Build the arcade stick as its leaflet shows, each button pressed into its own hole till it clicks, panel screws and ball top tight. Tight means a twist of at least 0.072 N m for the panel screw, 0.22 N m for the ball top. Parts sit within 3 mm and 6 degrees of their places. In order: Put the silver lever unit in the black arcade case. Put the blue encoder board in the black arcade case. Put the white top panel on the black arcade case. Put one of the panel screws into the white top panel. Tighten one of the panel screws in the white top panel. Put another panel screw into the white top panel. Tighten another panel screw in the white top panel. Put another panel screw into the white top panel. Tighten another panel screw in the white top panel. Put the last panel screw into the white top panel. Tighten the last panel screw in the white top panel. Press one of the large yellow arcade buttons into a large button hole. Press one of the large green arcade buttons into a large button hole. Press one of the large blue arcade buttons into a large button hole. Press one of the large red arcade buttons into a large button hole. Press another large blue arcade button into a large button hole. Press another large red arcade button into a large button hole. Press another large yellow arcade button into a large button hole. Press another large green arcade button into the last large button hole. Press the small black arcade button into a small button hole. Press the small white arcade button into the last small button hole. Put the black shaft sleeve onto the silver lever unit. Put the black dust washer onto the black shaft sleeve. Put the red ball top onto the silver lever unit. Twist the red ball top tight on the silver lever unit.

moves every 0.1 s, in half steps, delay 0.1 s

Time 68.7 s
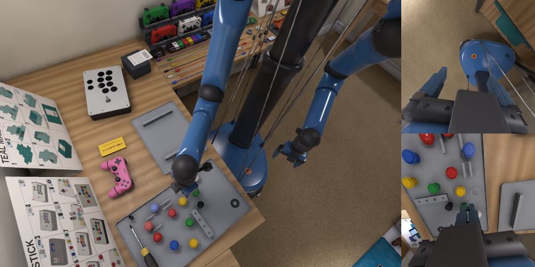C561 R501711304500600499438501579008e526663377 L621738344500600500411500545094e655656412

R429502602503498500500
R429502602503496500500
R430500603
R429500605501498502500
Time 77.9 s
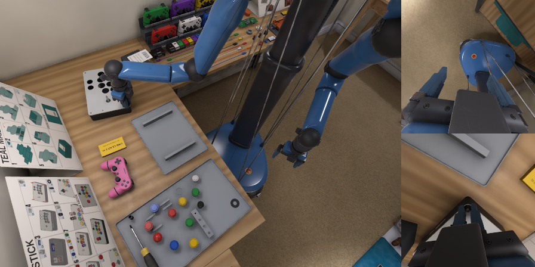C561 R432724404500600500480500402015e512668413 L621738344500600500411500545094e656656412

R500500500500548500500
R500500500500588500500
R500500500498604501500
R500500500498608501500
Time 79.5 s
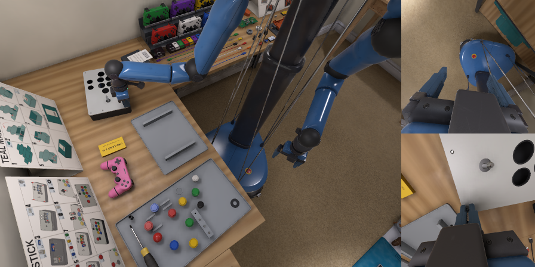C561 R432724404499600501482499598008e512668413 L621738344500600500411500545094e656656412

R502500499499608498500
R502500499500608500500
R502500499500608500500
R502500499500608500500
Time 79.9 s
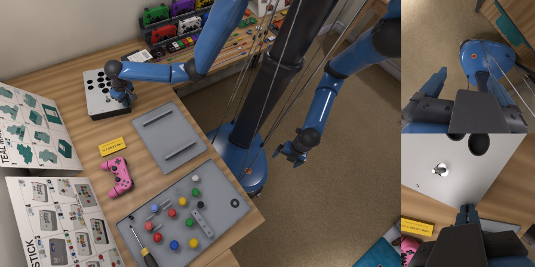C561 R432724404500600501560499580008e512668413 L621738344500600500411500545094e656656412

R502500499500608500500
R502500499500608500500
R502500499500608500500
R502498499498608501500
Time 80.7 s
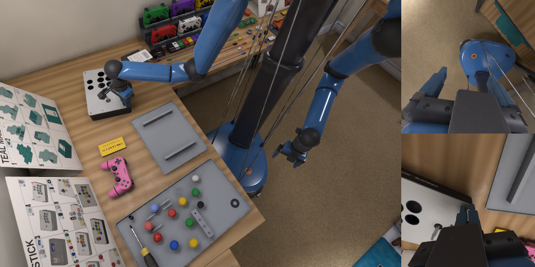C561 R432724404501600500574500433008e511668413 L621738344500600500411500545094e656656412

R500498497498566501507
R500498497498528501500
R499498498500508500500
R500500500
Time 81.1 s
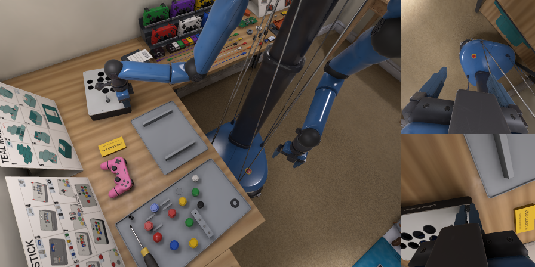C561 R432724404500600500532500405017e512668413 L621738344500600500411500545094e656656412

hold
hold
hold
hold
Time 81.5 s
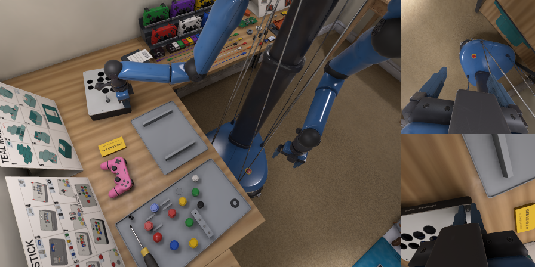C561 R432724404501600500532500405015e511668413 L621738344500600500411500545094e656656412

R500498500
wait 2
R500500500500454500500
R500500500500408500500
R500500500500392500500
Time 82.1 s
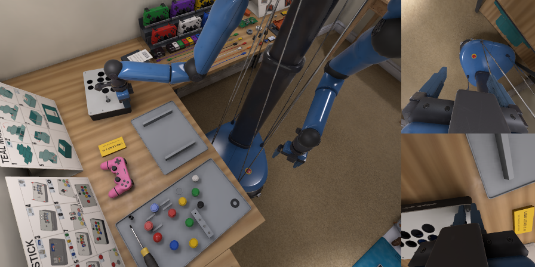C561 R432724404501600500545500411015e511668413 L621738344500600500411500545094e656656412

R500500500500390500500
R500500500500390500500
R500498500499390498500
R500498500499390498500
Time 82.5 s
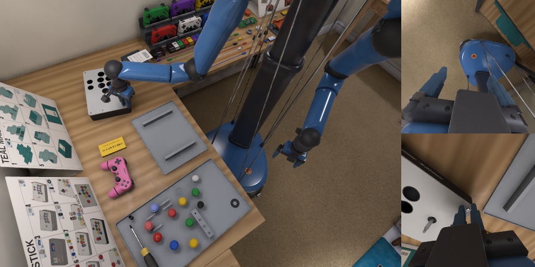C561 R432724404500600500596500473015e511668413 L621738344500600500411500545094e656656412

R500500500500392500500
R501500502500392500500
R501500502500390500500
R500500500500390500500
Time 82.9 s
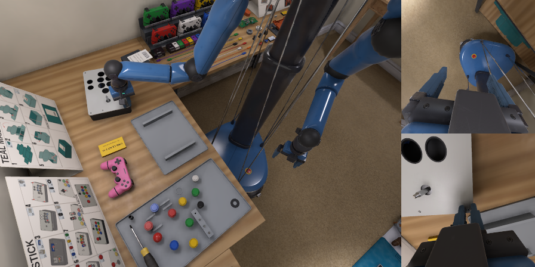C561 R432724404500600501585499553015e511668413 L621738344500600500411500545094e656656412

R500500500500392500500
R500498500500392500500
R500498500500390500500
R500500500500390500500
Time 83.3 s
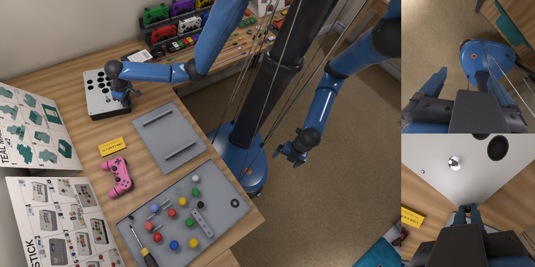C561 R432724404500600501518500598015e512668413 L621738344500600500411500545094e656656412

R500500500500390500500
R500500500500390500500
R500500500500392500500
R500500500500392500500
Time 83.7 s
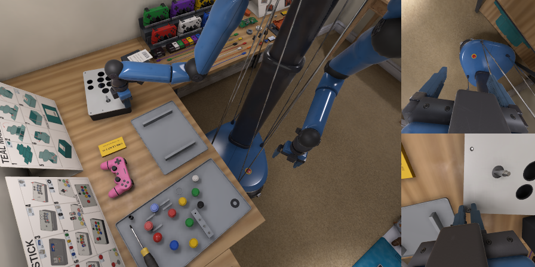C561 R432724404499600500438500579015e512668413 L621738344500600500411500545094e656656412

R500500500500390500500
R500498500500390500500
R500498500500390500500
R500500500500392500500
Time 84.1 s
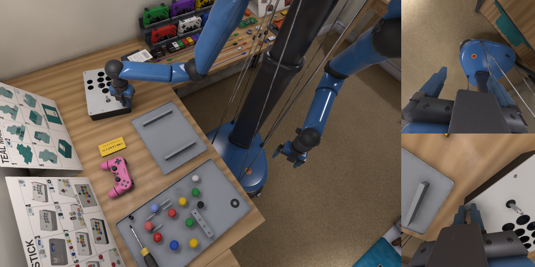C561 R432724404500600499400500507015e512668413 L621738344500600500411500545094e656656412

R500500500500392500500
R500498500500390500500
R500500500500390500500
R500500500500390500500
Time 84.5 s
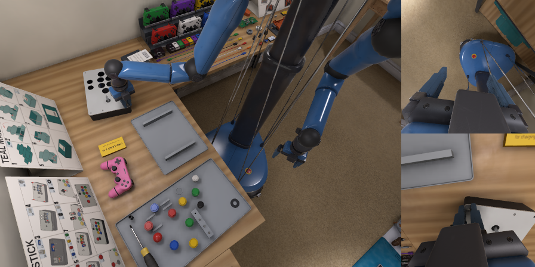C561 R432724404500600499428500431015e512668413 L621738344500600500411500545094e656656412

R500500500500398500485
R500500500500442500500
R500500500498494501500
R500498500498548501500
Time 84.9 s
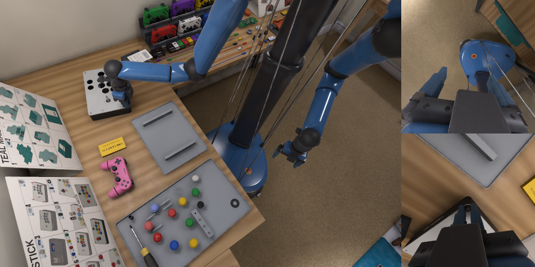C561 R432724404501600500487500401014e511668413 L621738344500600500411500545094e656656412

R502498499500588500500
R502498499500604500500
R502498499500608500500
R500498500500608500500
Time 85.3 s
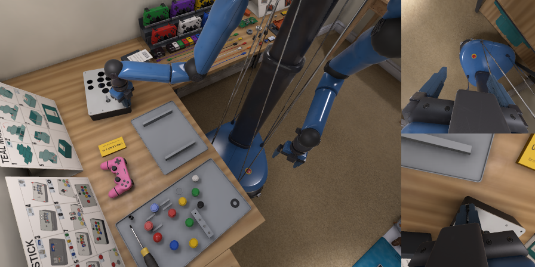C561 R432724404500600499437499423008e512668413 L621738344500600500411500545094e656656412

R500498500500608500500
R500498500500608500500
R502498499500608500500
R502498499500608500500
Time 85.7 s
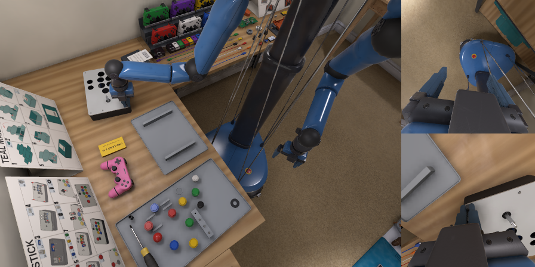C561 R432724404499600500400499494008e512668413 L621738344500600500411500545094e656656412

R502498499500608500500
R500498500500608500500
R500498500500608500500
R500498500500608500500
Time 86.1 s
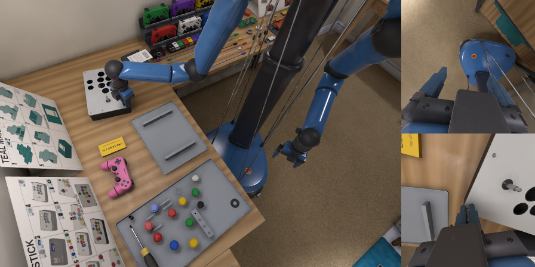C561 R432724404499600501428499570008e512668413 L621738344500600500411500545094e656656412

R502498499500608500500
R502498499498608501500
R502498499498608501500
R502498499500608500500
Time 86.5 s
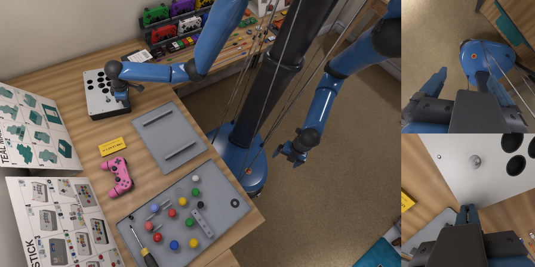C561 R432724404500600501502499600008e512668413 L621738344500600500411500545094e656656412

R502498499500608500500
R502498499500608500500
R502498499500608500500
R502498499498608501500
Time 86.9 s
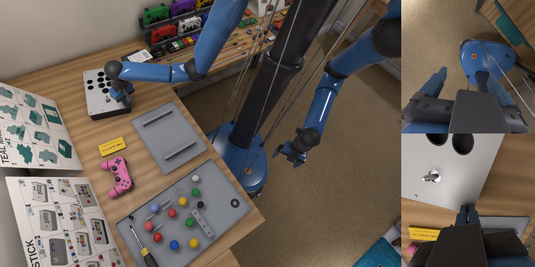C561 R432724404500600501575499566008e512668413 L621738344500600500411500545094e656656412

R502498499498608501500
R502498499500608500500
R502498499500608500500
R502498499500608500500
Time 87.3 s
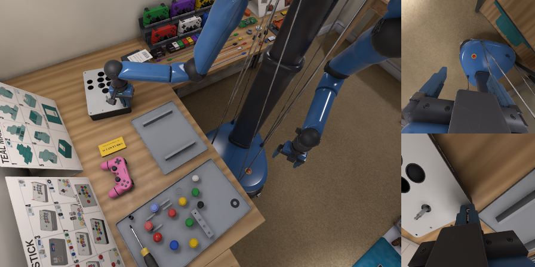C561 R432724404500600501599500489008e511668413 L621738344500600500411500545094e656656412

R502498499498608501500
R502498499498608501500
R502498499500602500510
R502498499500566500507
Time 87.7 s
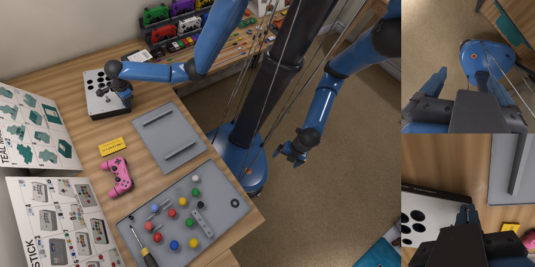C561 R432724404500600500559500420008e512668413 L621738344500600500411500545094e656656412

R502498499500528500500
hold
hold
R500498500
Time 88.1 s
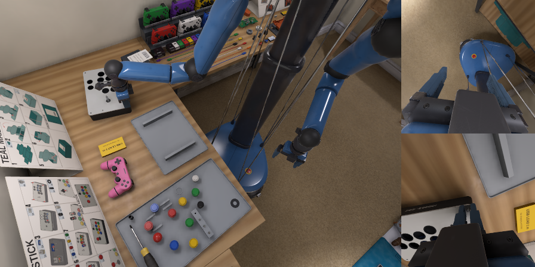C561 R432724404500600500531500405015e512668413 L621738344500600500411500545094e656656412

hold
hold
hold
R500500500500454500500
R500500500500408500500
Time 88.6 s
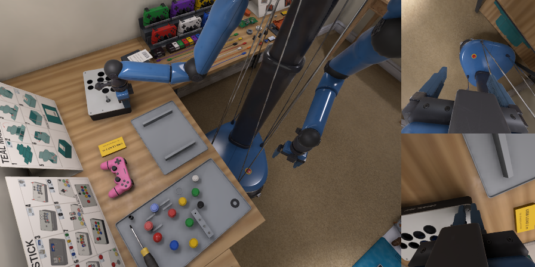C561 R432724404500600500532500405015e512668413 L621738344500600500411500545094e656656412

R500498500500392500500
R500498500500390500500
R500500500500390500500
R500500500500392500500
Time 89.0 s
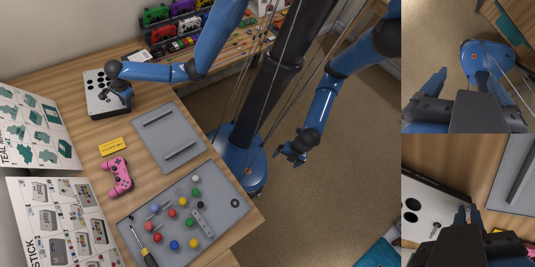C561 R432724404500600500589500454015e511668413 L621738344500600500411500545094e656656412

R500500500500392500500
R500500500500390500500
R501500502502390499500
R501500502502390499500
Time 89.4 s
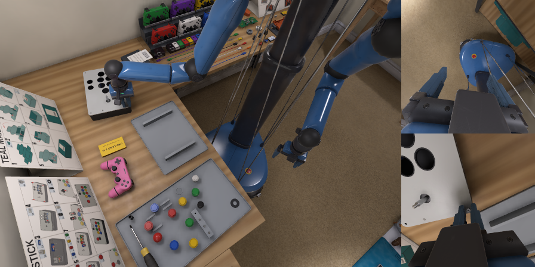C561 R432724404500600500594500534015e512668413 L621738344500600500411500545094e656656412

R500498500500390500500
R500498500500390500500
R500500500500392500500
R500500500500392500500
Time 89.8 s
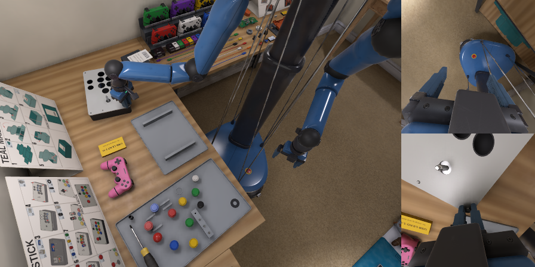C561 R432724404499600501537500593015e512668413 L621738344500600500411500545094e656656412

R500500500500390500500
R500500500502390499500
R500500500502390499500
R499498498500392500500
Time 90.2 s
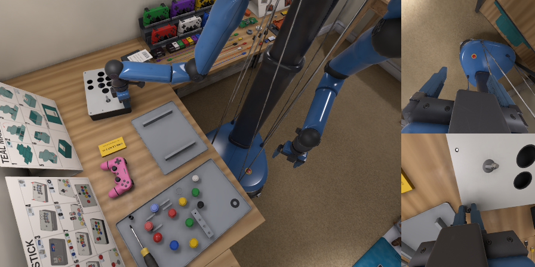C561 R432724404499600500456499590015e512668413 L621738344500600500411500545094e656656412

R500498500500392500500
R500500500500390500500
R500500500500390500500
R500500500500392500500
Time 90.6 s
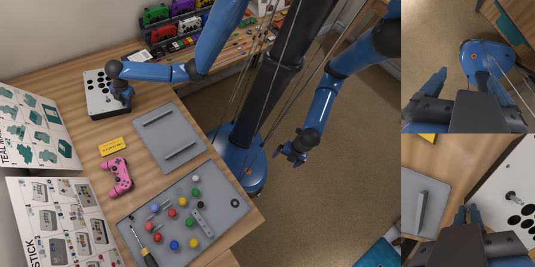C561 R432724404499600500404499527015e512668413 L621738344500600500411500545094e656656412

R500500500500392500500
R500500500500390500500
R500498500500390500500
R500498500500390500500
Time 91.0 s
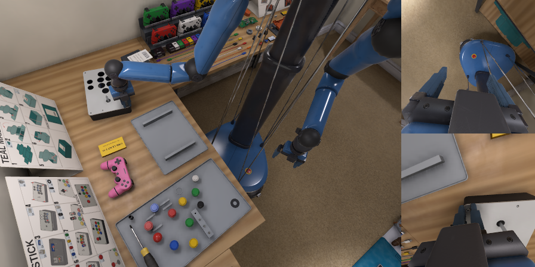C561 R432724404500600499415499447015e512668413 L621738344500600500411500545094e656656412

R500500500500390500500
R501500502500400500485
R500500500500442500500
R502500499500492500500
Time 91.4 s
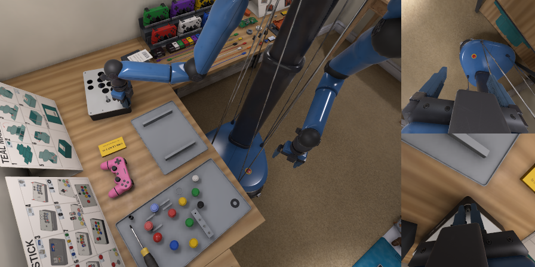C561 R432724404500600499480500402015e511668413 L621738344500600500411500545094e656656412

R500498500500548500500
R502498499500588500500
R502498499500606500500
R502498499500608500500
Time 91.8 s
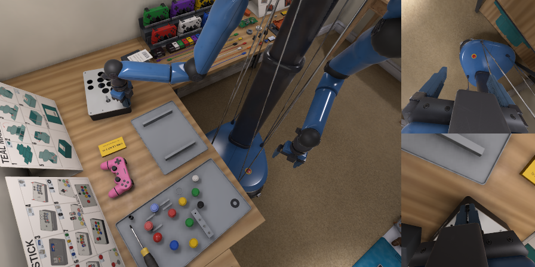C561 R432724404500600500454500411008e512668413 L621738344500600500411500545094e656656412

R500498500500608500500
R500498500500608500500
R500498500500608500500
R500498500500608500500
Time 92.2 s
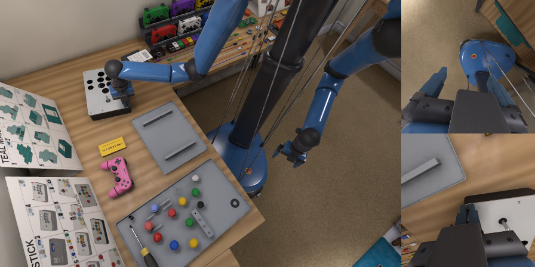C561 R432724404500600500403500474008e512668413 L621738344500600500411500545094e656656412

R502498499500608500500
R502498499500608500500
R500498500500608500500
R500498500500608500500
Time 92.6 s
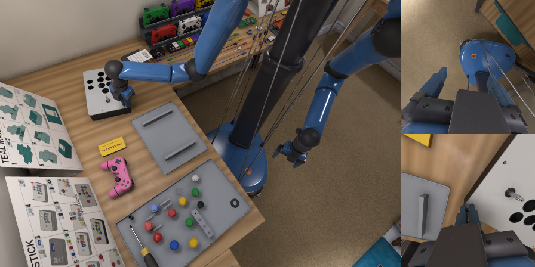C561 R432724404499600500416499554008e512668413 L621738344500600500411500545094e656656412

R500498500500608500500
R502498499500608500500
R502498499500608500500
R502498499500608500500
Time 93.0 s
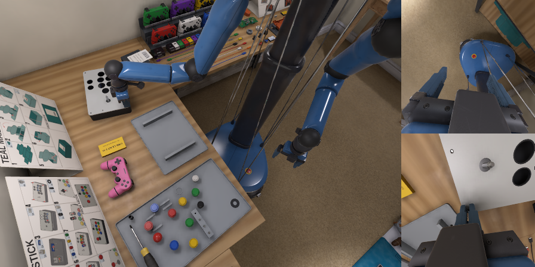C561 R432724404500600501482499598008e512668413 L621738344500600500411500545094e656656412

R502498499500608500500
R502498499500606500500
R502498499500608500500
R502498499498608501500
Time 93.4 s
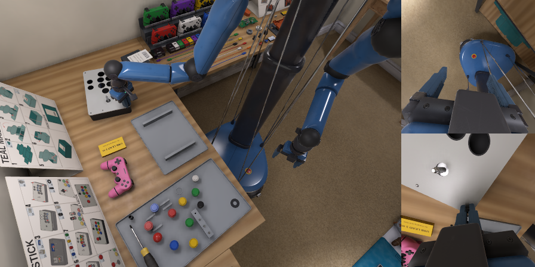C561 R432724404500600501560499580008e511668413 L621738344500600500411500545094e656656412

R502498499498608501500
R502498499500608500500
R502498499500608500500
R502498499500608500500
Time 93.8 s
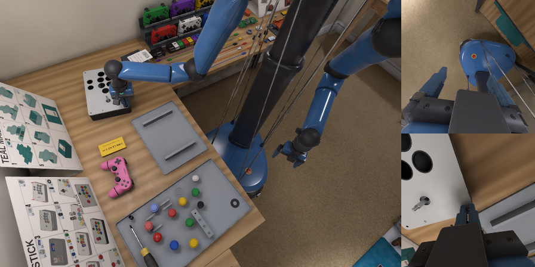C561 R432724404501600500600499510008e511668413 L621738344500600500411500545094e656656412

R502498499500608500500
R502498499500608500500
R502498499500608500500
R502498499500602500510
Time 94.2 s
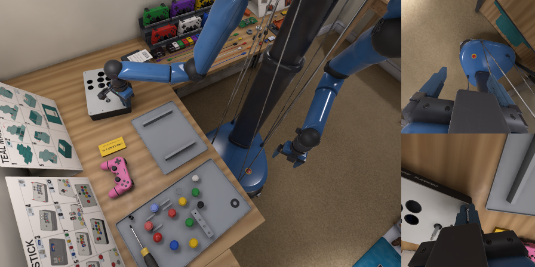C561 R432724404501600500575500434008e511668413 L621738344500600500411500545094e656656412

R502498499500566500507
R502498499500528500500
hold
hold
